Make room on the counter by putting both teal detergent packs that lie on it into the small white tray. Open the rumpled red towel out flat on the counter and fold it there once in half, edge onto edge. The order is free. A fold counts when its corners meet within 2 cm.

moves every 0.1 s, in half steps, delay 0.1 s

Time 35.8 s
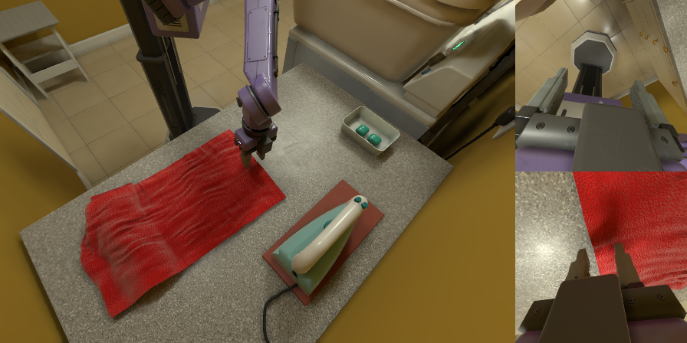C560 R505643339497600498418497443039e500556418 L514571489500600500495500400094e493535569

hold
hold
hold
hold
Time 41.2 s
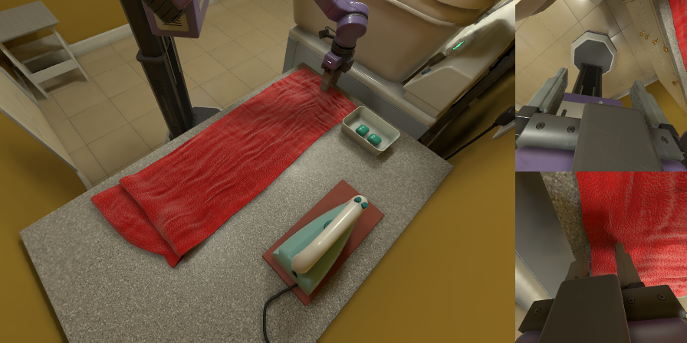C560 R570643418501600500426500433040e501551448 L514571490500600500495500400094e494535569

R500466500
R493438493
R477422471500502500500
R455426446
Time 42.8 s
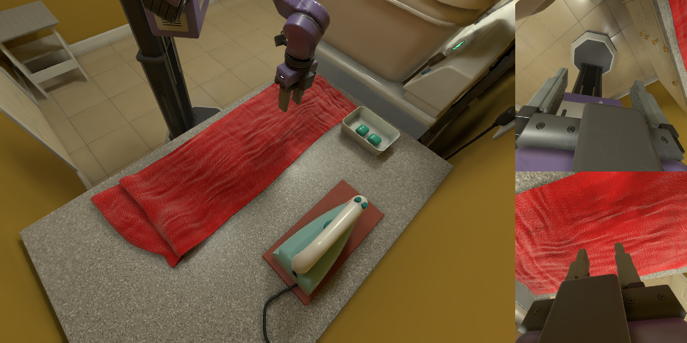C560 R528623372501600499420501439040e481530432 L514571490500600500495500400094e494535569

R399498415497504500500
R399498415497504500500
R399496415498506499500
R399498415498506499500
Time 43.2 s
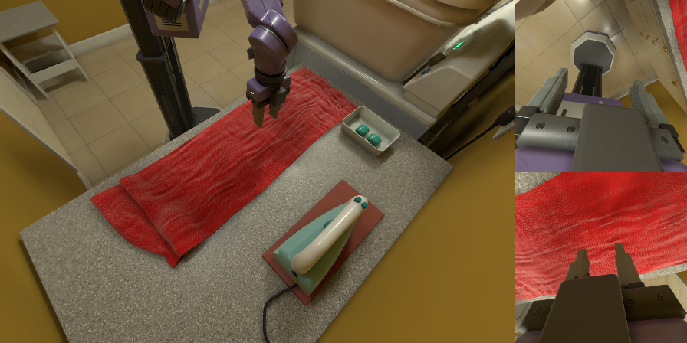C560 R510623357501600498419500441040e475528424 L514571489500600500495500400094e494535569

R399498415497506500500
R400498416497504500500e478506452
R401498414497504500500e492512457
R401496414497504500500e489516453
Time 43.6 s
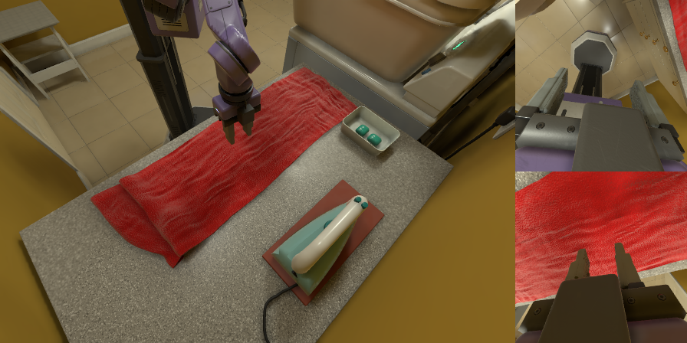C560 R493622343502600498417500444040e469527415 L514571489500600500495500400094e494535569

R400498413497506500500e493522448
R399496415497506500500e488524445
R399498415498506499500e494530444
R399498415e484532439
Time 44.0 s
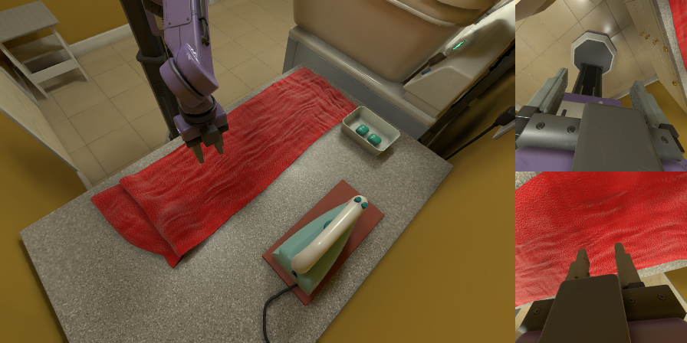C560 R475622328502600497415500447040e467531407 L514571490500600500495500400094e494535569

R400498416497504500500e480536436
R400498413497504500500e476540434
R400498416497506500500e467544432
R399498415498506499500e467554429
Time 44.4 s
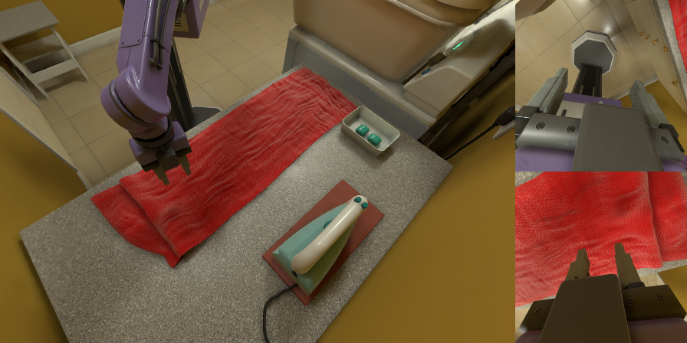C560 R458622313503600496414500449040e464537395 L514571490500600500495500400094e494535569

R400498416498506499500e461560430
R400498413496506499500e460570429
R401496414e451580431
R406498418496504499500e445590433
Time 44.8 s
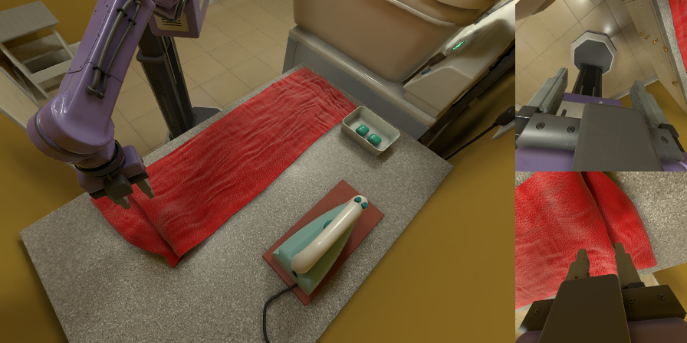C560 R441621298503600495412501452040e457547383 L514571489500600500495500400094e494535569

R420498430498504499500e440592442
R440500447498504499500e446580456
R465500470
hold
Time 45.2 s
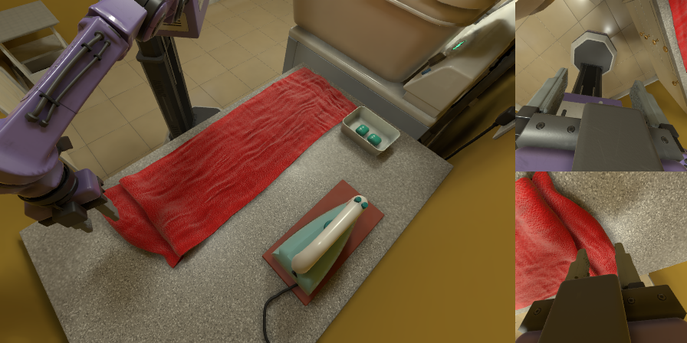C560 R427621287504600495411501454040e447562372 L514571489500600500495500400094e494535569

hold
hold
hold
R504522498497492493500
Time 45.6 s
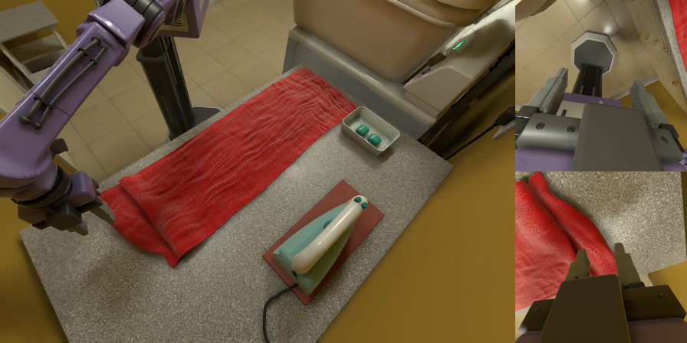C560 R426621286504600494411500454040e445565371 L514571490500600500495500400094e494535569

R507548497497484488500e506516495
R511574498495476479500e499526492
R511586498495472476500e493536490
R511586498493472475500e487538488
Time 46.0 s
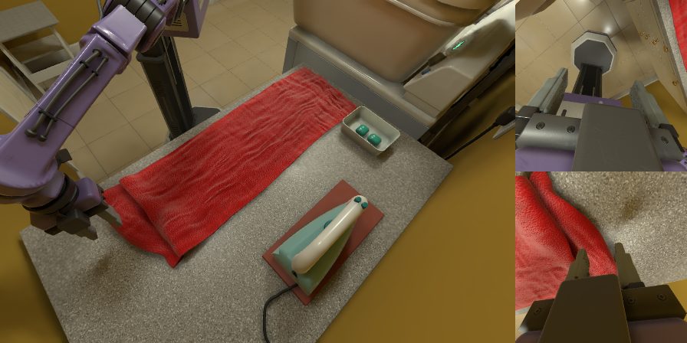C560 R428629286512599493416506446040e445567370 L514571490500600500495500400094e494535569

R510578500494474478500e484538488
R508560499494480481500e484536491
R507544500496484485500e486534492
R504526501
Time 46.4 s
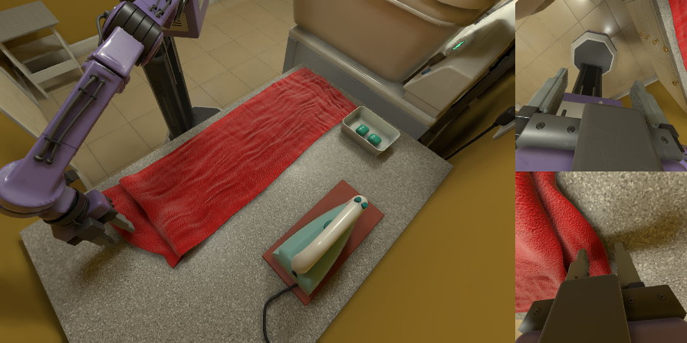C560 R429642285526596492427514434040e442573368 L514571489500600500495500400094e494535569

hold
hold
hold
hold
R500504500500500500492
